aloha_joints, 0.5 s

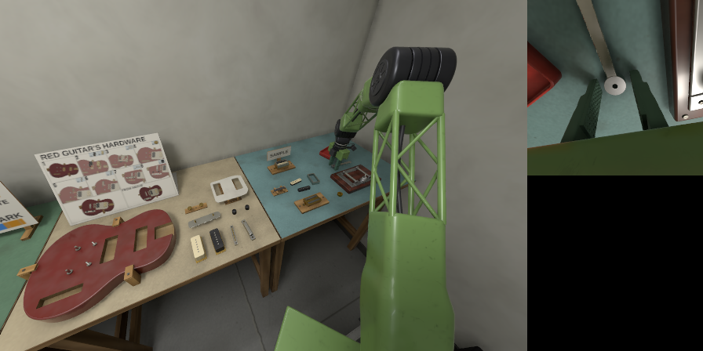R joints -13 45 90 0 45 -122, 920 196 1, 0 0 -100, -71 -70 0, 40. Torso joints 555. Base. Camera 17 230 635, 69 31 -65, 41 -91 0
[-0.224, 0.793, 1.565, 0.001, 0.782, -2.123, 0.39, 0.555, 0.000, 0.000, 0.000]

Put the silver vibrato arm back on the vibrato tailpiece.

[-0.224, 0.792, 1.565, 0.001, 0.782, -2.123, 0.01, 0.555, 0.000, 0.000, 0.000]
